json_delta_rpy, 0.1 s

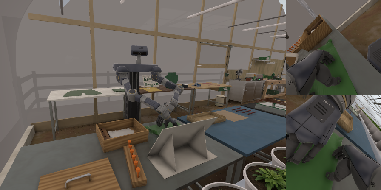R 588 60 15, 0 0 -100, 0 100 0, 59, tips 15 9 124, 21 83 125, 4 83 125, -13 84 122, -27 86 109. L 461 57 15, 0 -1 -100, 0 100 -1, 59, tips 14 -10 124, 21 -83 125, 4 -84 125, -13 -84 122, -27 -85 110. Base. Camera 1492 -693 589, -86 45 -23, 45 89 3

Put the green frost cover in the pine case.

{"right": {"position": {"x": -0.2, "y": -0.3, "z": 0.6}, "grip": 0.52, "thumb": {"thumb_x": 0.1, "thumb_y": 2.1, "thumb_z": -0.1}, "index": {"index_x": 0.0, "index_y": -2.6, "index_z": 0.0}, "middle": {"middle_x": 0.1, "middle_y": -2.5, "middle_z": -0.5}, "ring": {"ring_x": 0.0, "ring_y": -2.6, "ring_z": 0.0}, "little": {"little_x": 0.0, "little_y": -2.5, "little_z": 0.0}}, "left": {"position": {"x": 0.1, "y": -0.1, "z": 0.3}, "grip": 0.52, "thumb": {"thumb_x": 0.1, "thumb_y": -2.4, "thumb_z": 0.0}, "index": {"index_x": 0.0, "index_y": 2.6, "index_z": -0.1}, "middle": {"middle_x": 0.0, "middle_y": 2.1, "middle_z": 0.0}, "ring": {"ring_x": 0.0, "ring_y": 2.5, "ring_z": 0.0}, "little": {"little_x": 0.1, "little_y": 2.7, "little_z": -0.2}}}
